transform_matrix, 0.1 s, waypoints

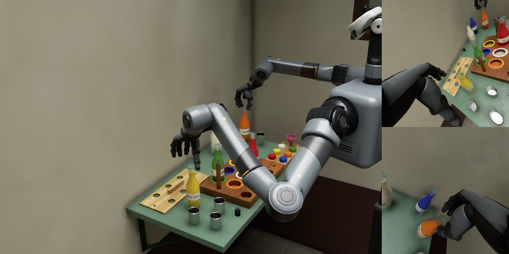R 756 -127 196, -1 0 -100, 100 3 -1, 36, tips 17 21 123, 26 74 124, 6 74 124, -13 40 66. L 413 482 268, 0 1 -100, -97 23 1, 96, tips 17 13 122, 29 -106 123, 6 -107 125, -18 -107 121. Base. Camera -596 1237 960, 73 -55 -41, -62 -78 -5
right matrix: -0.032 0.999 -0.006 0.756 0.999 0.032 -0.002 -0.127 -0.002 -0.006 -1.000 0.196; gripper: 0.036; thumb: 0.017 0.021 0.123; index: 0.026 0.074 0.124; middle: 0.006 0.074 0.124; ring: -0.013 0.040 0.066
left matrix: -0.233 -0.973 -0.004 0.413 -0.973 0.233 0.006 0.482 -0.005 0.005 -1.000 0.268; gripper: 0.096; thumb: 0.017 0.013 0.122; index: 0.029 -0.106 0.123; middle: 0.006 -0.107 0.125; ring: -0.018 -0.107 0.121
base: 0.000 0.000 0.000

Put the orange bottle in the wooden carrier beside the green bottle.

right matrix: -0.048 0.999 -0.008 0.756 0.999 0.048 0.003 -0.127 0.004 -0.007 -1.000 0.172; gripper: 0.023; thumb: 0.018 0.033 0.121; index: 0.025 0.067 0.123; middle: 0.006 0.068 0.123; ring: -0.013 0.040 0.064
left matrix: -0.229 -0.973 -0.007 0.414 -0.973 0.229 0.005 0.482 -0.003 0.008 -1.000 0.267
